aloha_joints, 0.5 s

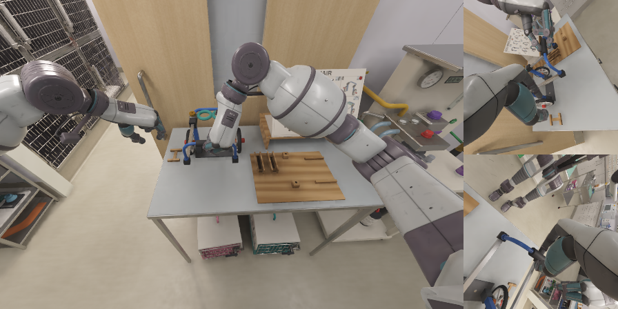R joints 71 31 -53 117 96 -92 -105, 522 44 1168, 42 48 -77, -91 19 -38, 6, tips 21 39 153, 24 76 154, 9 55 79. L joints 80 73 -67 127 83 -55 -24, 563 242 1162, 33 11 -94, -33 94 0, 18, tips 21 -31 153, 23 -85 155, 8 -54 93. Torso joints 557. Head -3 47. Camera 123 -4 1537, 68 -3 -73, -5 -100 0
[1.398, 1.282, -1.168, 2.223, 1.451, -0.968, -0.412, 0.15, 0.021, -0.031, 0.153, 0.023, -0.085, 0.155, 0.008, -0.054, 0.093, 1.239, 0.537, -0.918, 2.050, 1.668, -1.614, -1.829, 0.05, 0.021, 0.039, 0.153, 0.024, 0.076, 0.154, 0.009, 0.055, 0.079, 0.557, -0.051, 0.820]

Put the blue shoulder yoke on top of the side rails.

[1.398, 1.282, -1.168, 2.223, 1.451, -0.968, -0.412, 0.15, 0.021, -0.031, 0.153, 0.022, -0.085, 0.155, 0.008, -0.054, 0.093, 1.240, 0.537, -0.918, 2.051, 1.668, -1.614, -1.828, 0.18, 0.021, 0.027, 0.153, 0.022, 0.088, 0.154, 0.009, 0.054, 0.086, 0.557, -0.050, 0.819]
